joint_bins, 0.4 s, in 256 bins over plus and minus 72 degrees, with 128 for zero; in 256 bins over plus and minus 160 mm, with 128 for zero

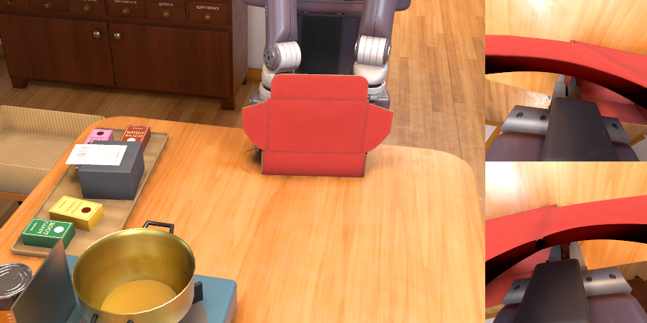R joints -15 55 27 80 -26 21 36, 461 -119 37, 2 -16 -99, 6 -99 16, 16. L joints -12 63 2 103 1 12 16, 444 103 51, 1 0 -100, 7 -100 0, 8. Torso joints 752. Base. Camera 1646 -13 789, -82 -11 -56, -13 99 -1

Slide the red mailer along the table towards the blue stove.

128 119 127 135 134 128 120 93 128 127 128 129 127 127 129 0 128 128 128 128
